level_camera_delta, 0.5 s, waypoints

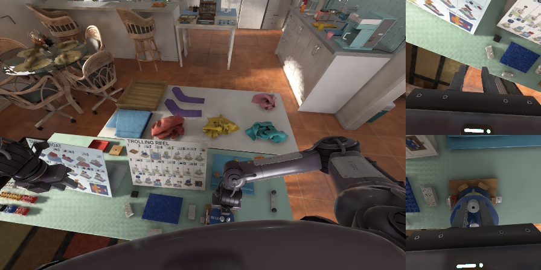R 91 716 139, 0 100 1, 100 0 -9, 22. L -490 530 170, 0 100 0, 98 0 19, 31. Base. Camera 852, 0 79 61, 100 0 0

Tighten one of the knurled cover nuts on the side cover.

R500500500500630501497 L499501500500501501500 B500500500
